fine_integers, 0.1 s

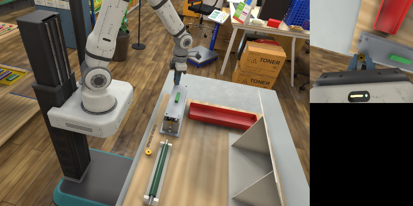R 384 234 145, 1 0 -100, 36 -93 0, 23. Base. Camera 439 -695 733, -13 77 -63, 97 23 7
38386,23414,14455,-30842,-5820,-124,2302,0,0,0

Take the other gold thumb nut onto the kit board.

38345,23432,14474,-30843,-5759,-93,1311,4,0,0
